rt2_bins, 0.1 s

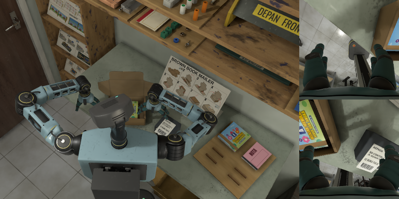R 415 -151 119, 2 1 -100, -17 -99 -1, 112, tips 19 -84 120, 19 85 120, -19 84 120, -19 -83 120. L 444 229 119, 0 -1 -100, 3 -100 1, 112, tips 19 66 131, 19 -67 132, -19 -66 131, -19 66 131. Base. Camera -492 -96 1541, 58 -2 -82, 2 -100 4

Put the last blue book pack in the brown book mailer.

0 120 107 128 128 127 116 0 128 128 128 128 128 128 128 128 128 128 128 128 128 128 128 128 128 128 0 128 128 128 128 128 128 128 128 128 128 128 128 128 128 128
